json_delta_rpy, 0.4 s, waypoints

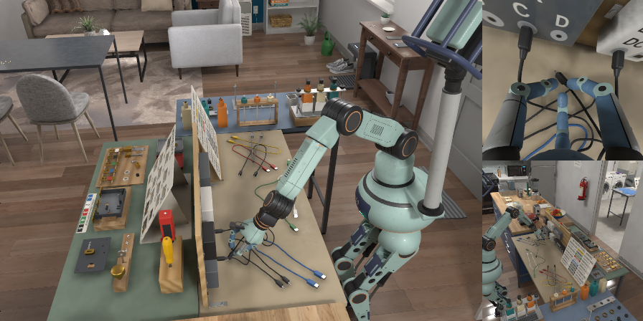R 629 251 904, 55 -9 -83, -30 -95 -10, 18, tips 0 -17 145, 14 8 145, -15 9 145. Base. Camera 706 1237 1965, -9 -82 -57, -99 12 -2

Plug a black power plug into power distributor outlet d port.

{"arm": {"position": {"x": 14.5, "y": -0.6, "z": -21.0}, "rotation": {"roll": 2.6, "pitch": 1.6, "yaw": 0.0}, "grip": 0.16, "thumb": {"thumb_x": 0.0, "thumb_y": -2.7, "thumb_z": 1.9}, "index": {"index_x": 2.9, "index_y": 1.3, "index_z": 1.8}, "middle": {"middle_x": -1.7, "middle_y": 0.9, "middle_z": 1.8}}, "base": {"forward": -0.1, "left": -0.1, "turn_left": 0.0}}
